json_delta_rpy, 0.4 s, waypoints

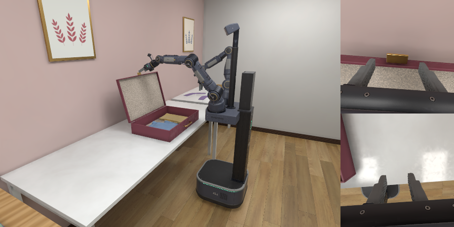R 366 -256 1052, 9 0 -100, 0 -100 0, 38. L 751 268 1293, 88 0 -47, 0 -100 0, 80. Base. Camera -432 1855 1501, 47 -83 -31, -87 -49 -2

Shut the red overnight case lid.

{"right": {"position": {"x": 0.2, "y": 0.0, "z": -0.1}}, "left": {"position": {"x": 45.3, "y": -0.6, "z": -24.4}}, "base": {"forward": 0.1, "left": 0.0, "turn_left": 0.0}}
